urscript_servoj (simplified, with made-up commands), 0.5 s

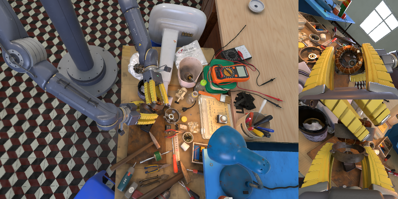R joints 46 17 -44 36 111 -57 -90, 771 -149 110, 37 68 -64, 92 -18 34, 78. L joints 38 -6 -39 31 -23 26 -106, 790 -105 162, 76 -64 -9, -39 -56 73, 76. Camera 894 -395 952, -17 33 -93, 78 62 7
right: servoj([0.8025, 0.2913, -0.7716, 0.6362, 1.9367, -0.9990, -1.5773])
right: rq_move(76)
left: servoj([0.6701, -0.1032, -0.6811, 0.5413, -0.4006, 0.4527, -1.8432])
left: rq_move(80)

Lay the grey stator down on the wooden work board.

right: servoj([0.6941, 0.4699, -0.8635, 0.9871, 1.7716, -0.8352, -1.5419])
right: rq_move(98)
left: servoj([0.6656, -0.1000, -0.6834, 0.5558, -0.3993, 0.4422, -1.8358])
left: rq_move(101)
